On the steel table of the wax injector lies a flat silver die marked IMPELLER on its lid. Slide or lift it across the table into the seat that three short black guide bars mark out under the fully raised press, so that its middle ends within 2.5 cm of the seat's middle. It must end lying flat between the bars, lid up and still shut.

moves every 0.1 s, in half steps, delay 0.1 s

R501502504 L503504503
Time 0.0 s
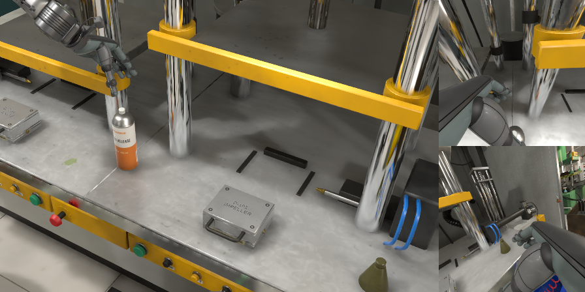C538 R538704392511558581599485498114t518487647i525624648m505625649r485625645l467623622e444725316 L442681549543588480481487403114t518513647i525376648m505376649r485375645l467377622e343598568

L505504497501506503500t500497501i500504501m500504500r500504500l500503501e500502500
L506502489505518504500t500493501i500507501m500507500r500507500l500505503e499506502
L508504477511532506500t500490501i500510501m500510500r500510500l500507504e499506502
L511504468515544507500t500489500i500510500m500511500r500511500l500506503e497512503
L514508458515552507500t500490500i500510500m500511500r500511500l501506503e497516503
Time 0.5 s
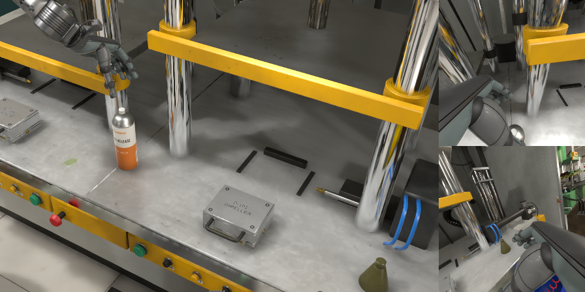C538 R538704392511557581599485498114t518487647i525624648m505625649r485625645l467623622e444724317 L442681547538590479468491406102t518504648i525385650m505384649r485383645l466383625e343599568

L516510453514558503500t500496501i500501500m500502500r500505500l500504502e494526504
L517516449513560498500t500482501i500508501m500505500r500504500l500503501e486548510
R503504503 L520520448511562493500t500498500i500501500m500502500
L525524445511560487500t500501499
L529526444509558480500t500505499i500497499m500501500
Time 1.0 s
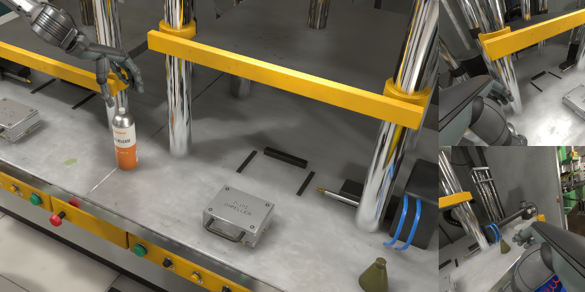C538 R538704392511557581599485498114t518487647i525624648m505625649r485625645l467623622e444725316 L445683535527593475429501429079t518490649i525394650m505393649r485392645l468393630e340608570

L533528446509554473500t500489500i500504500m500505500
L536530451510548470500t500501500i500499500m500501500
L539528452511542468500i500501500m500499500
L541528455511536468500i500498499
L539528458511530468500
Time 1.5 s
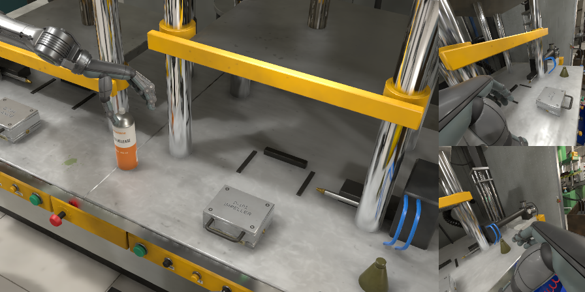C538 R538704392511557581599485498114t518487647i525624648m505625649r485625645l467623622e444725316 L452688522535589471410523463082t518494649i525394650m505394649r485393645l468394630e334645569

L541528461512524470500
L543530462514520471500
L545530460515518473500
L548532459517516474500
L548534457518514477500
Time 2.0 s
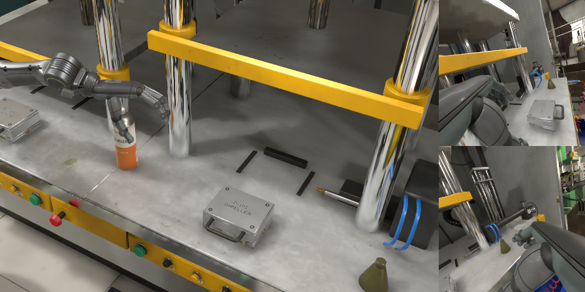C538 R538704392511558581599485498114t518487647i525624648m505625649r485625645l467623622e444725316 L462694512550583473413547484085t518495648i525393649m505393649r485393645l468394630e336683556

L551536454522514480500
L553538450525514483500
L555540445527516488500
L554544440530518491500
L551544437534520494500
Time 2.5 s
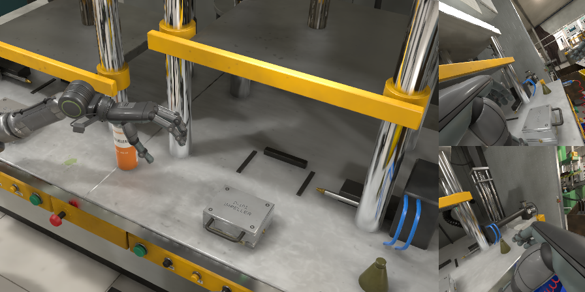C538 R538704392511557581599485498114t518487647i525624648m505625649r485625645l467623622e444725317 L474701500558579483420560504085t518495648i525393649m505393649r485393645l468394630e349714531

L549544436537524498500
L547544436540528501500
L545544435544530502500
L545546437545532505500
L544546439547536505500
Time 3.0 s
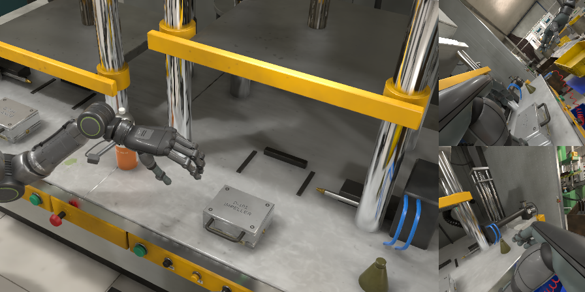C538 R538704392511557581599485498114t518487647i525624648m505625649r485625645l467623622e444725317 L485711485557582497425554538085t518495648i525393649m505393649r485393645l468394630e367730504

L546546439547538503500
L548548440547538503500
L552548439544536502500
L553544442537532502500
L547536448529524501500
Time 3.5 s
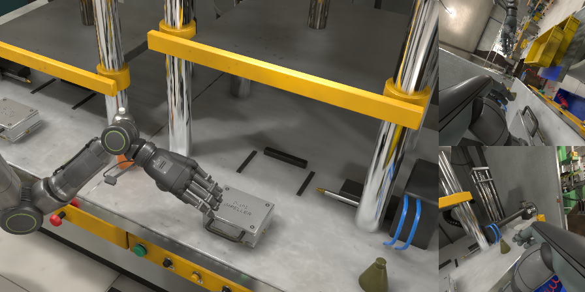C538 R538704392511557581599485498114t518487647i525624648m505625649r485625645l467623622e444725317 L496721471556582512440531574085t518495648i525393649m505393649r485393645l468394630e385733481

L536526462518516502500
L520516479
L508508494502502501500
hold
hold
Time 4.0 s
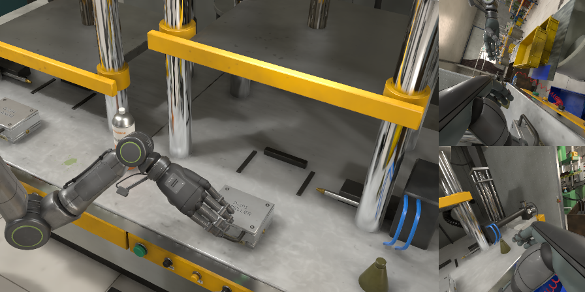C538 R538704392511557581599485498114t518487647i525624648m505625649r485625645l467623622e444725317 L502725465557581516447522582085t518495648i525393649m505393649r485393645l468394630e393732469

hold
L503504503
hold
L504506506
L506508508
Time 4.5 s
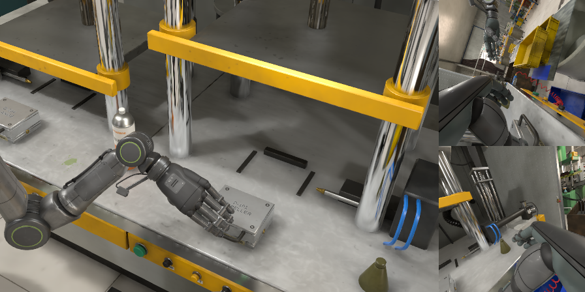C538 R538704392511557581599485498114t518487647i525624648m505625649r485625645l467623622e444725317 L502725465557581516447522582085t518495648i525393649m505393649r485393645l468394630e393732469

hold
hold
hold
hold
L501520504
L501538504
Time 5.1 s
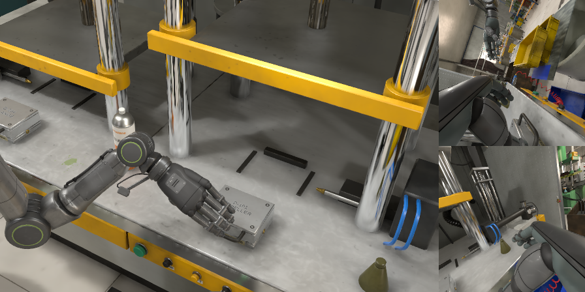C538 R538704392511557581599485498114t518487647i525624648m505625649r485625645l467623622e444725317 L502726465557581516447522582085t518495648i525393649m505393649r485393645l468394630e393732470

L501558504
L503568505
L505572510
L508566515
L513548523
